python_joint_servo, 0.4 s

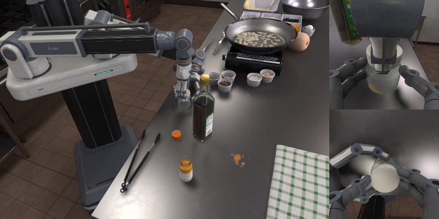R joints -59 92 271 0 -93 100, 402 424 975, -1 0 -100, 76 -65 -1, 43, tips 0 -30 145, 12 29 146, -12 31 147. L joints 67 67 61 67 -100 -28, 396 425 932, 72 -63 -29, -66 -75 0, 52, tips 0 34 145, 12 -34 146, -12 -36 146. Torso joints 682. Camera 1187 80 1664, -70 22 -68, 36 93 -7
right.servo_j([-1.032, 1.613, 0.271, 0.006, -1.615, 1.742])
right.gripper.move(0.043)
right.move_thumb(0.000, -0.030, 0.145)
right.move_index(0.012, 0.029, 0.146)
right.move_middle(-0.012, 0.031, 0.147)
left.servo_j([1.176, 1.169, 0.061, 1.171, -1.742, -0.490])
left.gripper.move(0.052)
left.move_thumb(0.000, 0.034, 0.145)
left.move_index(0.012, -0.034, 0.146)
left.move_middle(-0.012, -0.036, 0.146)
torso.move(0.682)

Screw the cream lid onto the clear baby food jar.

right.servo_j([-1.033, 1.612, 0.271, 0.004, -1.615, 1.751])
right.gripper.move(0.049)
right.move_thumb(0.000, -0.033, 0.145)
right.move_index(0.012, 0.033, 0.146)
right.move_middle(-0.012, 0.034, 0.147)
left.servo_j([1.178, 1.167, 0.059, 1.175, -1.734, -0.490])
left.gripper.move(0.037)
left.move_thumb(0.000, 0.004, 0.136)
left.move_index(0.012, -0.010, 0.140)
left.move_middle(-0.012, -0.009, 0.140)
